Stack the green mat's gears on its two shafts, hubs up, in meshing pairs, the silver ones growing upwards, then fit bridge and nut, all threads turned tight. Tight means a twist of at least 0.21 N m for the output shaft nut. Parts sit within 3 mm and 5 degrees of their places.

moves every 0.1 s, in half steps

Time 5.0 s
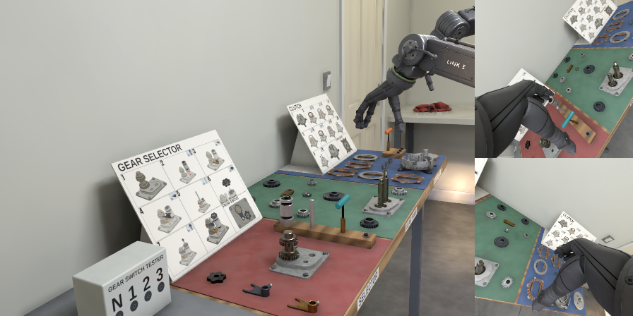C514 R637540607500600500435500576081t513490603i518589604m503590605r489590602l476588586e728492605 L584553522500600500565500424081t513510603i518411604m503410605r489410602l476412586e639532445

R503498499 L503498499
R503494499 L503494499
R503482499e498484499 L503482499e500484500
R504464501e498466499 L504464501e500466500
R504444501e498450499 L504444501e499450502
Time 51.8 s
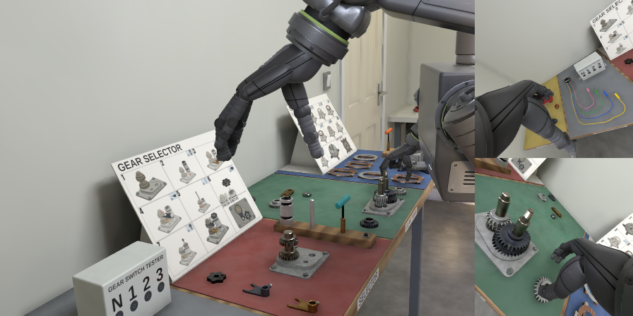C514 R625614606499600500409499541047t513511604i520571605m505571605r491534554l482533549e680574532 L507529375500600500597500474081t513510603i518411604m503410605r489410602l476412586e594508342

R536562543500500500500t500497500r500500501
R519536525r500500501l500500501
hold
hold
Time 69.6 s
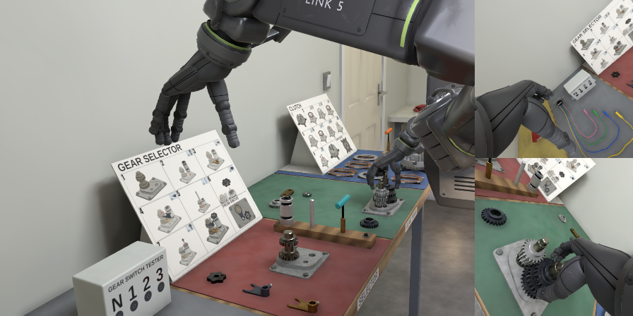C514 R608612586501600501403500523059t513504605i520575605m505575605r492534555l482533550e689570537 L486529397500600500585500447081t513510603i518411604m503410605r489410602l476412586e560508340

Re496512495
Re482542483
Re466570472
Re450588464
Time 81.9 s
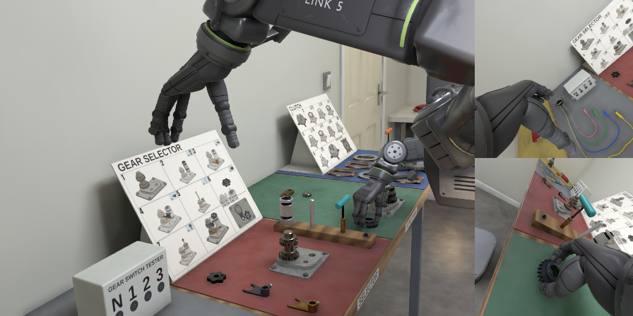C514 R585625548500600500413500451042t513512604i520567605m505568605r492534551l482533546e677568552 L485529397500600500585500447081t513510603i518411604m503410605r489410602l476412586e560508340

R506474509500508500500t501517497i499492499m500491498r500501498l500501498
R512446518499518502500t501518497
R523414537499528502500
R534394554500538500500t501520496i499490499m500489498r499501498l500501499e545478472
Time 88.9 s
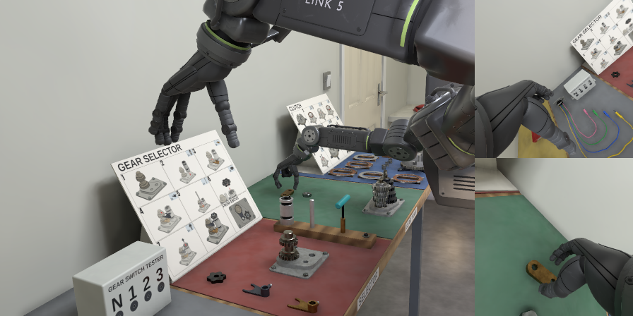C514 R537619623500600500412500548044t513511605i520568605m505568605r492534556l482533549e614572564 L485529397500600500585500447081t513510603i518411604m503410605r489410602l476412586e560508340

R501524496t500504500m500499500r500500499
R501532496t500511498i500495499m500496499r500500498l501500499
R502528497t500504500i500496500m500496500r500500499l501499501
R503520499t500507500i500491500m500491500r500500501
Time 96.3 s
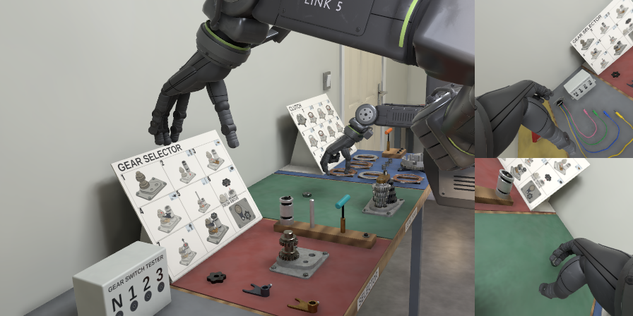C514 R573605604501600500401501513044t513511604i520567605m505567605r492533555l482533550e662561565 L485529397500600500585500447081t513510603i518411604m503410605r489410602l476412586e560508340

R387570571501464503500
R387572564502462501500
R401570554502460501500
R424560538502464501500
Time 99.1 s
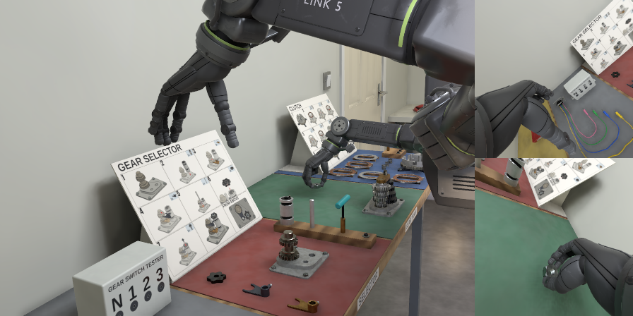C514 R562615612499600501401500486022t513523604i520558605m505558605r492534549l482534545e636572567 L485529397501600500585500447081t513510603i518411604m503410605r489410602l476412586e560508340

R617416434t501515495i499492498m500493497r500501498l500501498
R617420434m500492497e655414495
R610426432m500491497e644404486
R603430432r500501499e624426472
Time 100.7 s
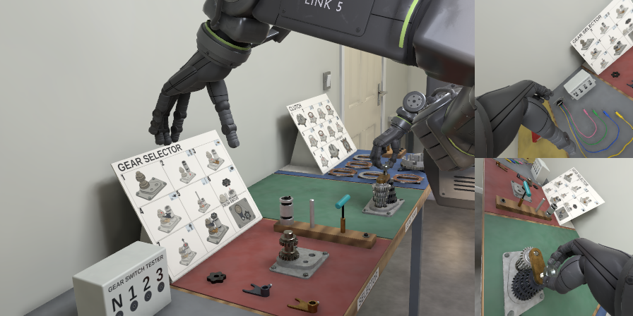C514 R608596586500600500401500486021t513524604i520556604m505558605r491536547l482535543e688560546 L485529397500600500585500447081t513510603i518411604m503410605r489410602l476412586e560508340

R504500498
R506504494503500499500
R506506494
R505510496
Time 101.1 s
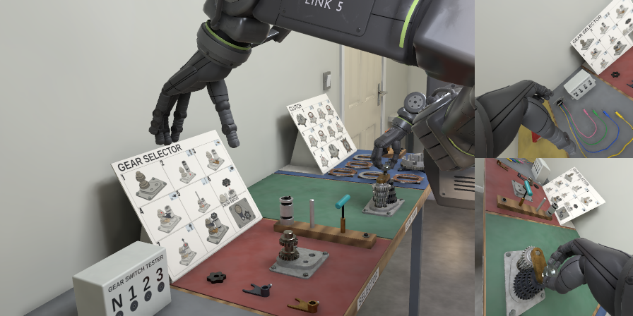C514 R609596585500600501401500486021t513524604i520556604m505558605r491536547l482535543e689560545 L486529397500600500585500447081t513510603i518411604m503410605r489410602l476412586e560508340

R503514499502500501500
R500516500502508501500
R500514500502542501500
R501508498499582502500e516542448
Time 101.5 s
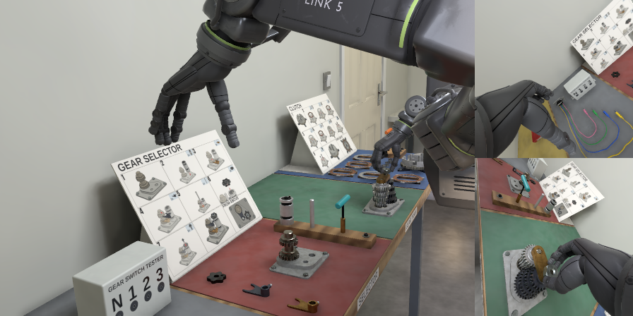C514 R609599585500600502400500496021t512524604i520556604m505558605r491536547l482535543e690561543 L485529397500600500585500447081t513510603i518411604m503410605r489410602l476412586e560508340

R503502499499614502500t500509498e515552438
R503500499499630504500t501511497i499496499m500492497
R502500501501636503500t502512497i499495499m500490497e501540462
R503500502501638506500t502512496i498493498m499489496e495520489
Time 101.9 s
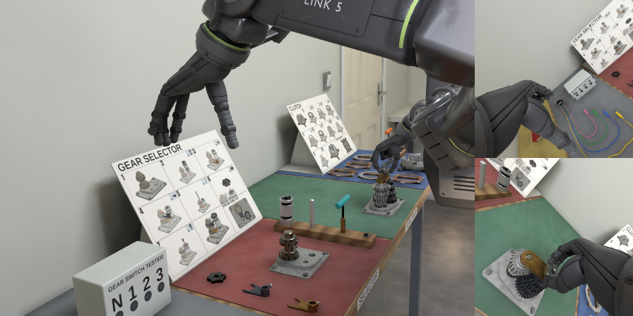C514 R608599585501600501419500558020t512526604i520557605m506560605r491536547l482535543e691569535 L485529397501600500585500447081t513510603i518411604m503410605r489410602l476412586e560508340

R503500502501632506500m499488496e493484524
R506498502502624504500e493448558
R506498502502602504500t500511497e491410578
R506498502503566502500
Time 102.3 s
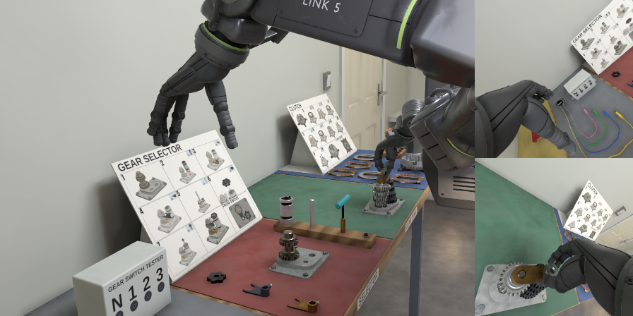C514 R608599585500600501468499595020t515526604i520558605m505559605r491536547l482535543e690564541 L485529397501600500585500447081t513510603i518411604m503410605r489410602l476412586e560508340

hold
R507500500500514500500
hold
Rt497512496m500491496
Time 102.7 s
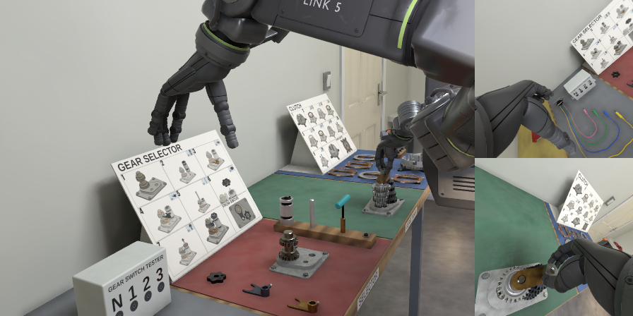C514 R608599585499600502477498597020t516525604i520557605m505558605r491536547l482535543e689558546 L485529397501600500585500447081t513510603i518411604m503410605r489410602l476412586e560508340

hold
Rt498507498i499496499m500495498
R508498498t500501500i500499500m500499500e502492501
R506498502502500501500t500499500i500501500m500501500
R502500511504500501500t500498500i500501500m500501500
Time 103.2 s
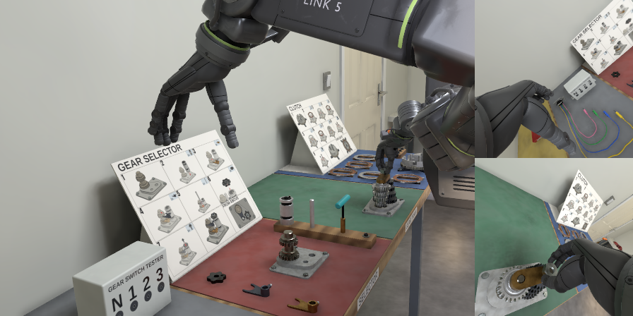C514 R608599585499600502478498597023t516524604i521560605m505560605r491536547l482535543e689557546 L485529397501600500585500447081t513510603i518411604m503410605r489410602l476412586e560508340

R492500519507498500500t499498500i499501500m500502500
R477502523504490501500t499498500i499502500m500503500
R466500525504484501500t498494500i500505500m500504500r500499502l500499501
R464502532502480501500t497496499i500504500r500499503l500498504
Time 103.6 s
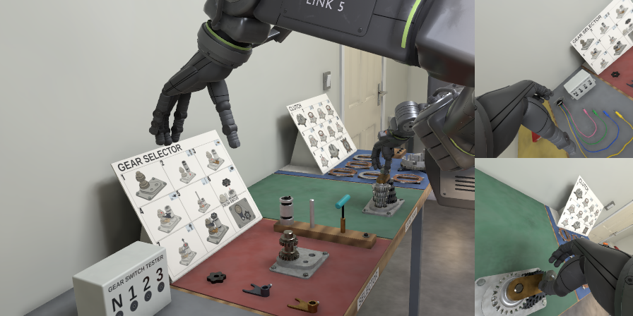C514 R606599588499600505474495597035t515514605i520562605m505563605r491536548l482535543e688556549 L486529397500600500585500447081t513510603i518411604m503410605r489410602l476412586e560508340

R473502537500478500500t497499499r501497504l500499503
R489500541500476500500t497503499r500499505l501499504
R506500538500476500500t496506500m500501501l501499503
R523500530502476501500t494508500r500501503l501499503e519524467
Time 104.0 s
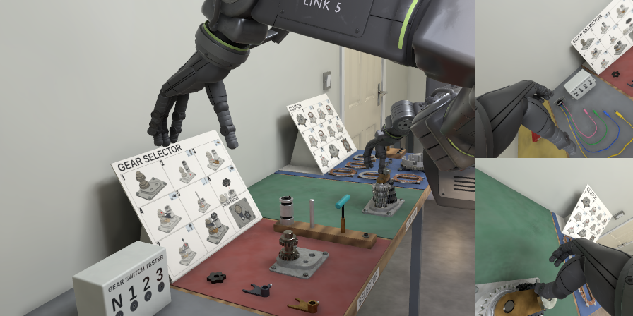C514 R602599593498600504462496592043t520509604i520564605m505565605r491534554l482533548e686554551 L485529397501600500585500447081t513510603i518411604m503410605r489410602l476412586e560508340

R535502516502476501500t491509500r500500502e527536453
R542502502502474501500t489507500l500500501e531548439
R540504483500474500500t487500500r500500501l500500501e527550438
R528504466500474500500t488493500e517552442
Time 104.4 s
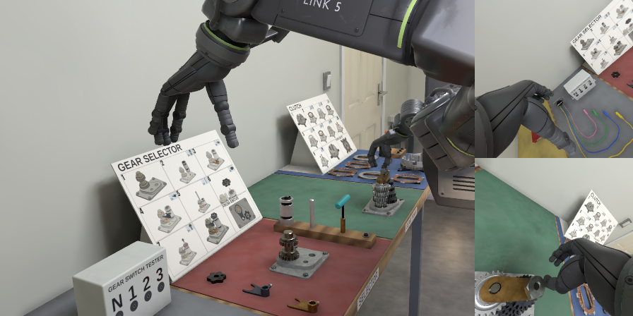C514 R608599594497600504450495587027t511525603i520564605m505565606r492534555l482533550e690560543 L485529398500600500585500447081t513510603i518411604m503410605r489410602l476412586e560508340

R506504456500474500500t492489501e509542458
R484502456500474500500t497488501e502526479
R469500467500474500500t501492501
R459500482500476500500t505496501
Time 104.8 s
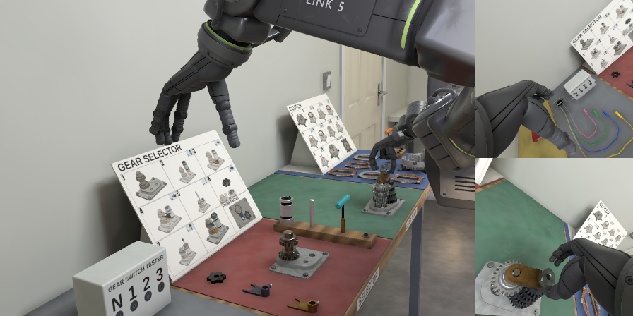C514 R606599588497600504439495579042t503510604i520564605m505565606r492534555l482533550e691565539 L486529397500600500585500447081t513510603i518411604m503410605r489410602l476412586e560509340

R458500498500476500500t509499501
R461500515500476500500t511504501
R472500527500476500500t510509501
R488502535500476500500t506513500
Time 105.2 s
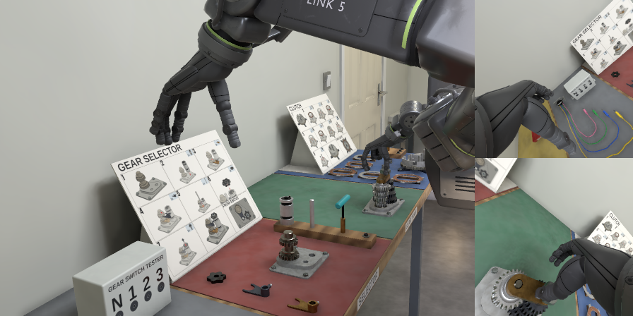C514 R600599589497600504429495570047t517505605i520564605m505565606r492534555l482533550e689563544 L486529397500600500585500447081t513510603i518411604m503410605r489410602l476412586e560509340

R506500538500476500500t501515499
R523500530500476500500t497513499e506508487
R537500517500476500500t495508499e512520472
R542502499501476503500t492501500
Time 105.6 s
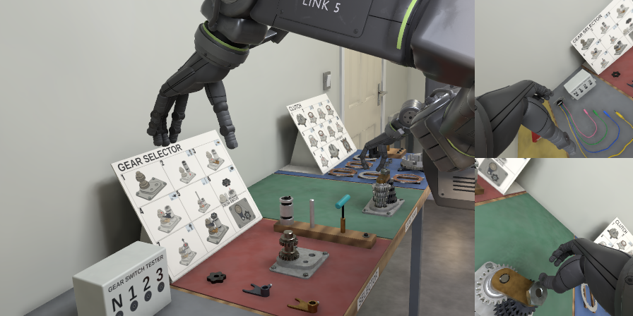C514 R602599593497600503421495561026t521526602i520564605m505565606r492534555l482533550e689563544 L485529397501600500585500447081t513510603i518411604m503410605r489410602l476412586e560509340

R538504480499476502500t490495501
R526504465500476500500t489489502e512528460
R510504456500476500500t492483503e504530469
R492504454500476500500t497478504
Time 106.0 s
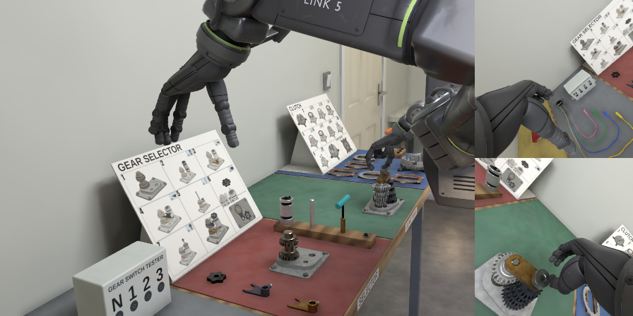C514 R606599589496600503414495551023t503529601i520564605m505565606r492534555l482533550e691566538 L485529398500600500585500447081t513510603i518411604m503410605r489410602l476412586e560508340

R477504458500476500500t502475504
R465504469498476499500t511478503
R459500489500476500500t516490502
R462500510500476500500t514499501
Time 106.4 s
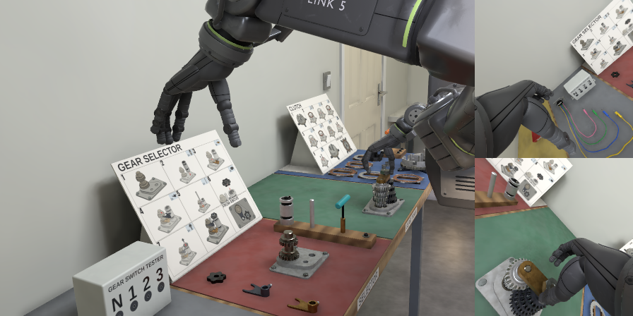C514 R602599585496600502409495540051t507501604i520564605m505565606r492534555l482533550e689567540 L486529397500600500585500447081t513510603i518411604m503410605r489410602l476412586e560508340

R473500525500476500500t511506501
R491502535500476500500t505510501
R508500534500476500500t500513501
R524500528500476500500t494516500
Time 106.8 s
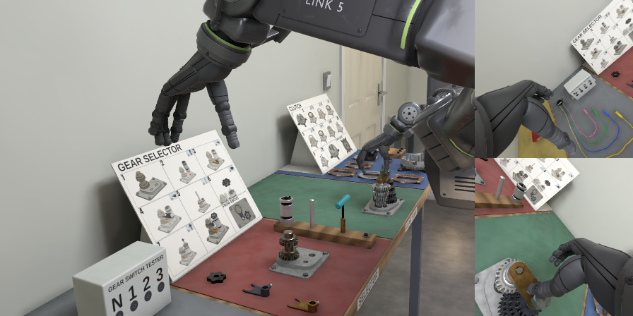C514 R599599588496600501404496527048t530504604i520564605m505565606r492534555l482533550e687564545 L485529396500600500585500447081t513510603i518411604m503410605r489410602l476412586e560508340

R534502518500476500500t487516500
R538502504501476503500t483513500
R536502493502474501500t479508501
R528504480500474500500t476503501
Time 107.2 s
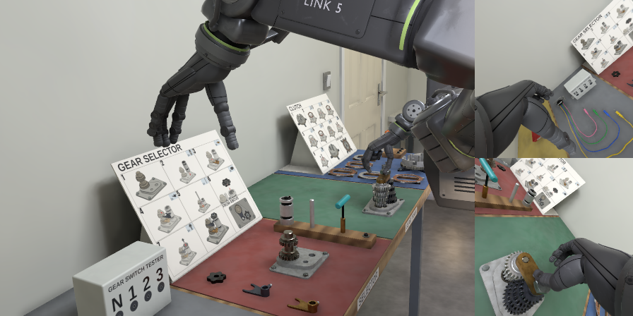C514 R604599587495600501401495515028t531524602i520564605m505565606r492534555l482533550e688565543 L485529396501600500585500447081t513510603i518411604m503410605r489410602l476412586e560508340

R514504471500474500500t475497501
R497504469500474500500t475493501
R481502475500474500500t477492500
R467502488500474500500t479493499
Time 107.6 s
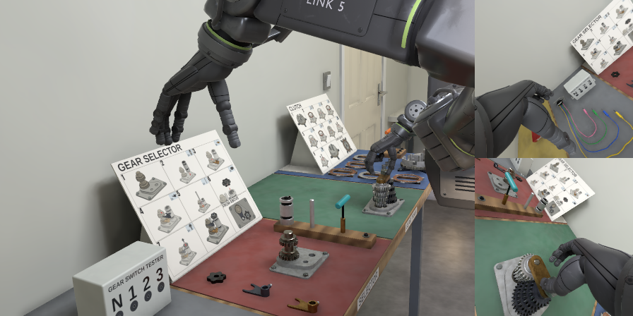C514 R603599582495600500400495503035t514517604i520564605m505565606r492534555l482533550e689566541 L486529397500600500585500447081t513510603i518411604m503410605r489410602l476412586e560508340

R464502503500474500500t482494498
R468502519500474500500e472472549
R478502533500474500500e475468548
R493502543500474500500t484507498e479466542
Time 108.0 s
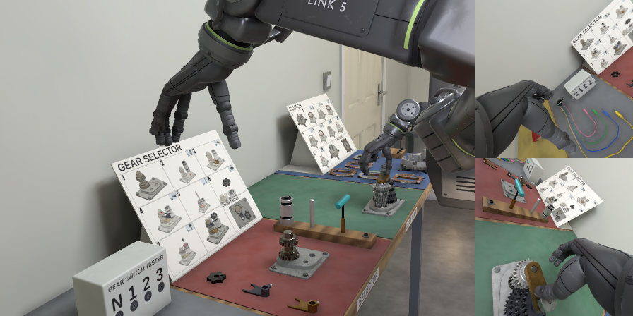C514 R599599582495600499401495490047t519505604i520564605m505565606r492534555l482533550e686563547 L486529396500600501585500447081t513510603i518411604m503410605r489410602l476412586e560508340

R508502546500474500500t480511498e484474530
R521502541502474501500t477512498e492484516
R530504530502472501500t473511498
R535504516502472501500t471508498
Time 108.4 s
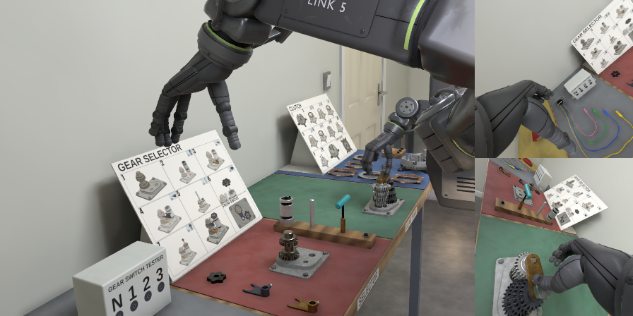C514 R602599584495600499402495478033t529519604i520564605m505565606r492534555l482533550e685560550 L486529395500600501585500447081t513510603i518411604m503410605r489410602l476412586e560508340

R532504502502472501500t468503498
R523504487500472500500t467498498
R508504477500472500500t469495497
R490502472500472500500t472499496e498486511
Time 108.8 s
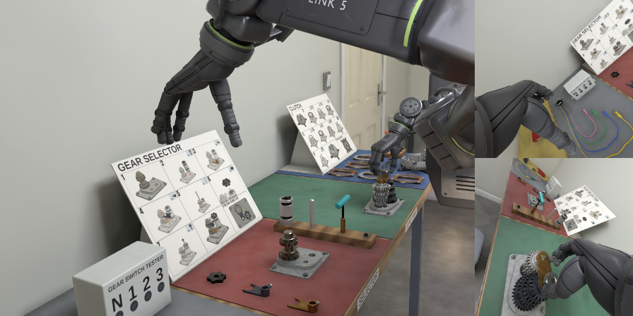C514 R606600582495600498406495466042t504510603i520564605m505565606r492534555l482533550e686561548 L486529397500600500585500447081t513510603i518411604m503410605r489410602l476412586e560508340

R473500472500472500500t484505496e491472525
R461498479500474500500t491509497e483456539
R460498492500474500500t498515499
R461498505500474500500t505520500
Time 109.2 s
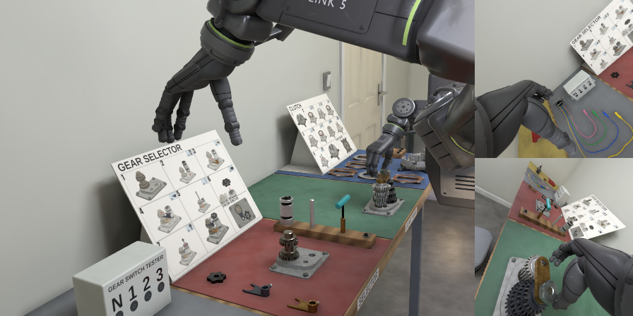C514 R602600581495600498412495453045t487507599i520564605m505565606r492534555l482533550e684557552 L486528398500600500585500447081t513510603i518411604m503410605r489410602l476412586e560509340

R472498517500478500500t514520502
R493498529t516514502
R508498532t513500503
Rt512493503
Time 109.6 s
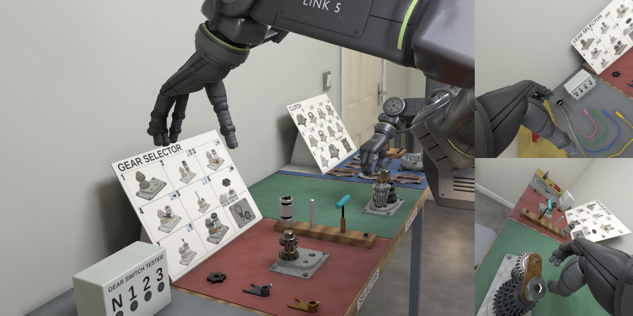C514 R600600584496600497416495446031t505521603i520564605m505565606r492534555l482533550e680552558 L485529397501600500585500447081t513510603i518411604m503410605r489410602l476412586e560509340

R508500513t509492503
Rt507493502
Rt506493501
Rt506495500
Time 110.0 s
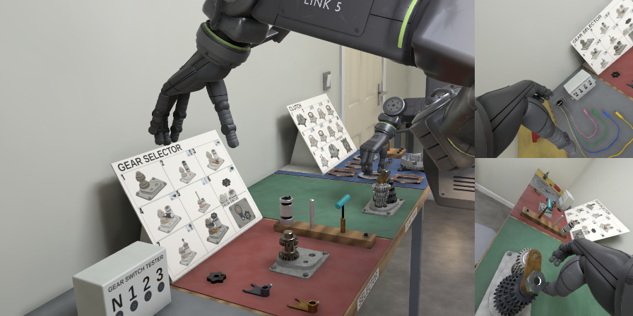C514 R600600585495600497416495446038t510514605i520564605m505565606r492534555l482533550e679552558 L485529397501600500585500447081t513510603i518411604m503410605r489410602l476412586e560509340

Rt506496500
R511498498t506498500
R523498501t507499500
R534496499501500498500
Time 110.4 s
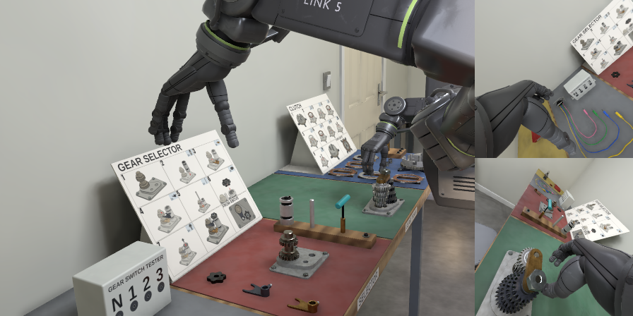C514 R601600586495600497416495446039t510513604i520564605m505565606r492534555l482533550e680552558 L485529398501600500585500447081t513510603i518411604m503410605r489410602l476412586e560509340

R538498490t508500500
R536498476
R524500463
R509498458t507505501
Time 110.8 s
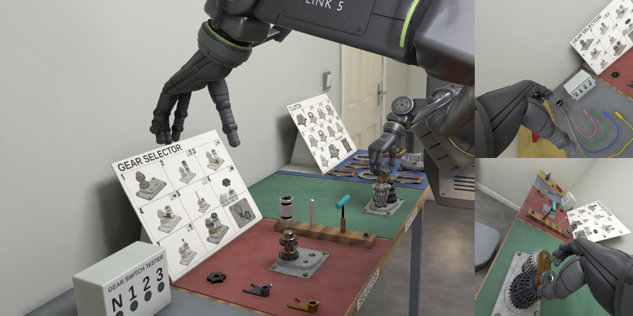C514 R606600583496600498416495446044t516508604i520564605m505565606r492534555l482533550e683556553 L486529398500600500585500447081t513510603i518411604m503410605r489410602l476412586e560509340

R491498460e509502489
R475500469t501506500
R465500484t496502500
R463502502t494501500
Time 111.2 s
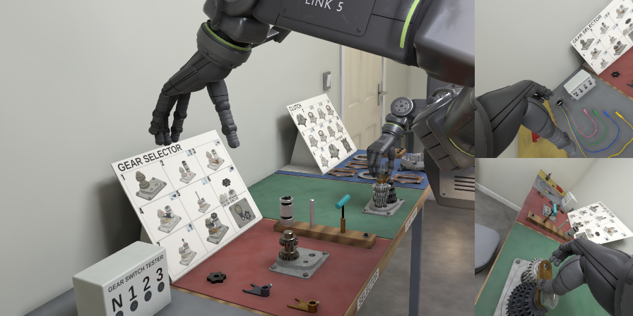C514 R603600578496600498416496446037t518515605i520564605m505565606r492534555l482533550e684556553 L485529397500600500585500447081t513510603i518411604m503410605r489410602l476412586e560508340

R468500519t493500500
R481500533t492499499
R494500542t490498499
R511502541t489494500
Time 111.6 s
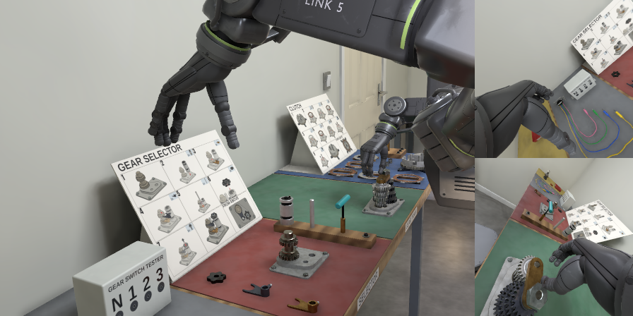C514 R599599582496600498416496446030t514522603i520564605m505565606r492534555l482533550e680553557 L485529397501600500585500447081t513510603i518411604m503410605r489410602l476412586e560508340

R528504533t491490500
R540504519t494488501
R545502501t499487501
R539500481t503489501
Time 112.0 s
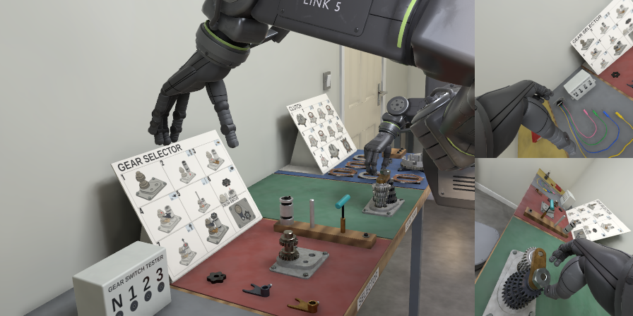C514 R604600585496600498416495446041t506511604i520564605m505565606r492534555l482533550e681554556 L485529398500600500585500447081t513510603i518411604m503410605r489410602l476412586e560508340

R525498466t505495501
R507498461t506501501e519510479
R490498462t506505501e508502491
R476500472t505507500e499492504
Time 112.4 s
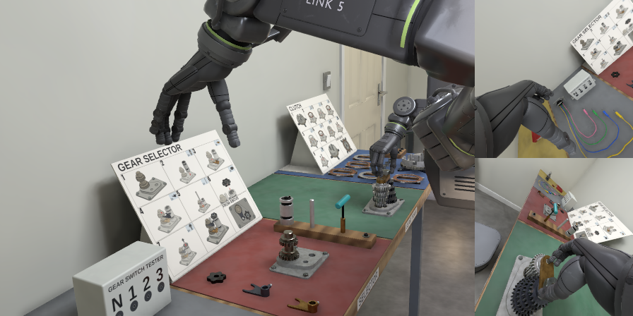C514 R606600580496600498416496446047t512505605i520564605m505565606r492534555l482533550e684557552 L486529397500600500585500447081t513510603i518411604m503410605r489410602l476412586e560509340

R465500484t504510500
R461500500t501512499
R464498517t498512499
R476498532t495509499
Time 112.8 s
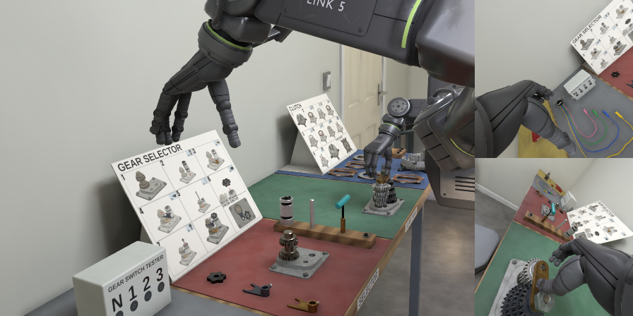C514 R600600579496600498416496446035t520517604i520564605m505565606r492534555l482533550e682554555 L486529397500600500585500447081t513510603i518411604m503410605r489410602l476412586e560509340

R492498540t492505499
R509500540t491500500
R527502532t492495501
R538502518t494491501
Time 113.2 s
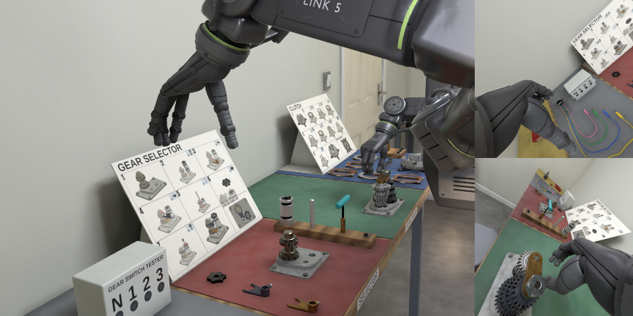C514 R601599585496600498416495446026t510526602i520564605m505565606r492534555l482533550e680553557 L485529397501600500585500447081t513510603i518411604m503410605r489410602l476412586e560509340

R542502502t497488502e520514477
R540502483t501485502e525510473
R528502468t505485502
R515502460t510489502
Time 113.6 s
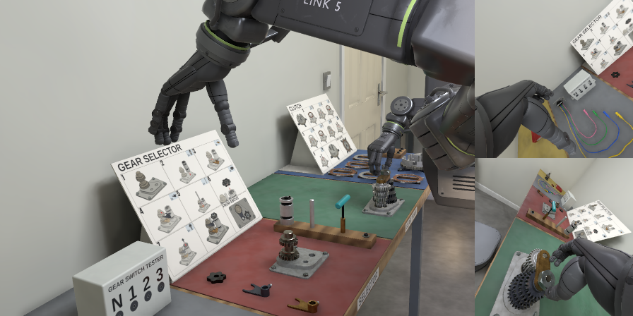C514 R605600584496600498416496446041t502511603i520564605m505565606r492534555l482533550e683555554 L485529398501600500585500447081t513510603i518411604m503410605r489410602l476412586e560508340

R495500458t513496502
R476498467t512503501
R463498483t508507500
R460498502t502507500
